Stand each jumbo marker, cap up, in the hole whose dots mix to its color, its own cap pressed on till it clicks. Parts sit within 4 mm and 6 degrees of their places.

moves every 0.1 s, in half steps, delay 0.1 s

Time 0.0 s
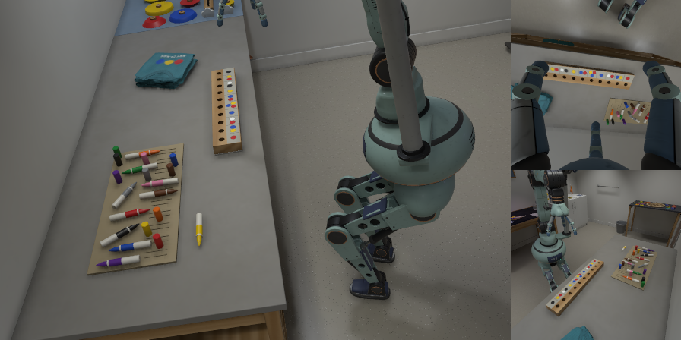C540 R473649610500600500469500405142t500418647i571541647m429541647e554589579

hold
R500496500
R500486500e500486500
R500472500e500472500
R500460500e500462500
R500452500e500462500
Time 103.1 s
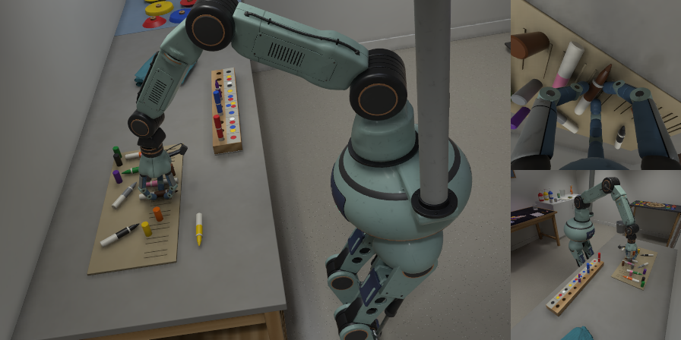C540 R400729509488599499508500400024t500480647i516511646m482510647e464602496

Rt500499500i502500501m504497500
Rm505497500
Rm505496500
Rm505496500
Rt500502499i502500501m502498499
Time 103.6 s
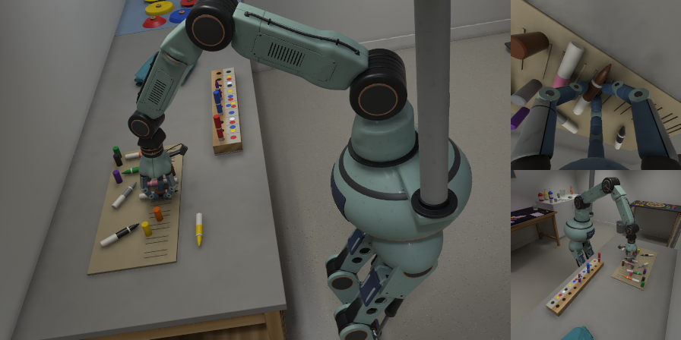C540 R400729509488599499508500400021t500478647i515510646m487508648e464602496

Rt500506498i497497499m505496497
Rt500509496i493495497m509494494
Rt500511495i490493495m511492492
Ri493494496m509492494
Rm506492496
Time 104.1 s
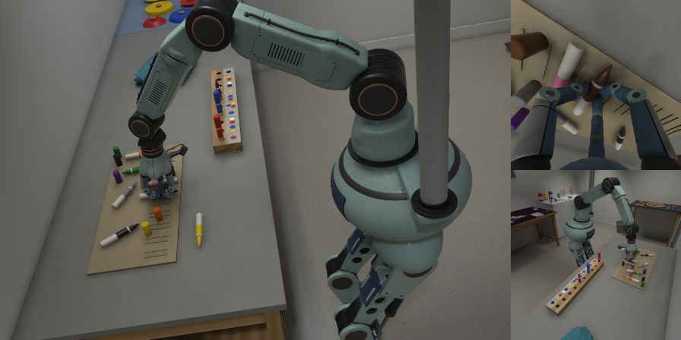C540 R400729509488599499508500400013t500480646i510508643m493508644e464602496

Rt500510496i498495498m503492497
Ri496495498m506493496
hold
R500498500
R496484502499500502500
R492466507497504500500
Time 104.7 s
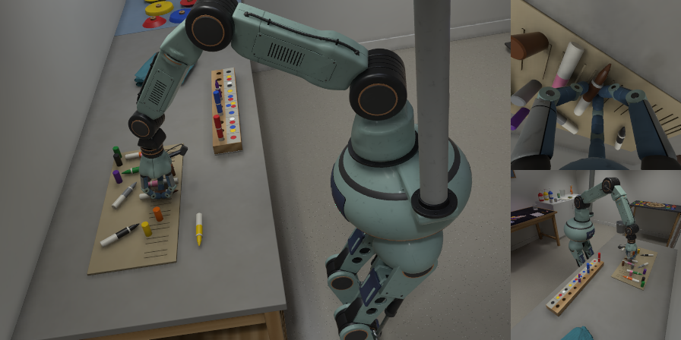C540 R400728510488599499508500400012t500479646i509508644m494508644e464602496

R491448526488516499500
R489440546479528495500
R493440564470540493500
R503452574466546492500
R511458580463546493500
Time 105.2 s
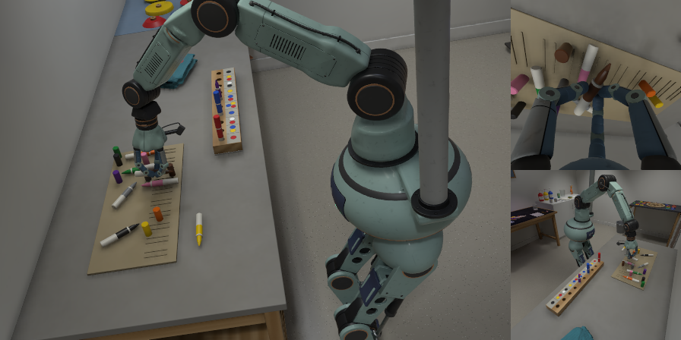C540 R398713522489598482480480404012t500479646i509508644m494508644e469599507

R514462582460546493500
R518466585459546495500
R522470585459548495500
R524474582459546495500
R526476583459546495500
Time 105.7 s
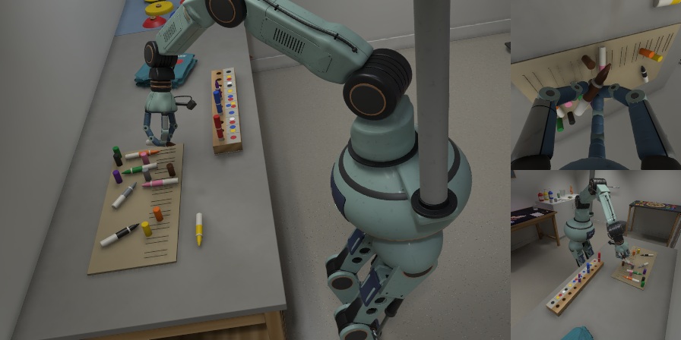C540 R404704543479586454442451435012t500479646i509508644m494508644e475604527

R529476586459546495500
R531478582458544497500
R533482581458544497500
R534484582458546497500
R536484583458546497500
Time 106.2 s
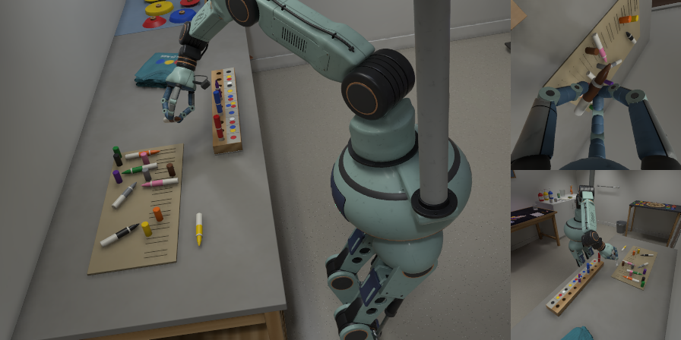C540 R412697565458566437423438486012t500479647i509508644m494508644e485614546

R537486582458544497500
R540488581455544497500
R542490578455544497500
R542492578457544498500
R543496576457542498500
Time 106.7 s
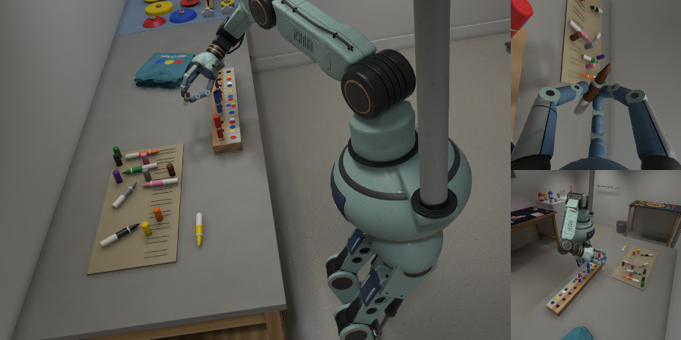C540 R422693587433541438427446542012t500479647i509508644m494508644e498624559

R546500576457542498500
R549504575455544497500
R553512571455544497500
R551522562458540497500
R548544550455540497500
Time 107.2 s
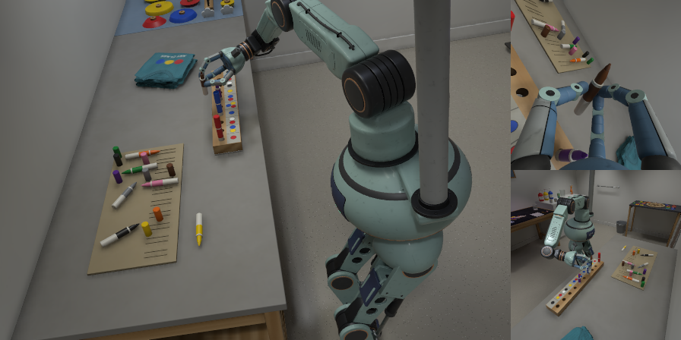C540 R435695607413520456451474584011t500479646i509508643m495507644e510631567

R540560534457540498500
R525556516465532497500
R510542503475522497500
R500522500488510499500
R498508499496504499500
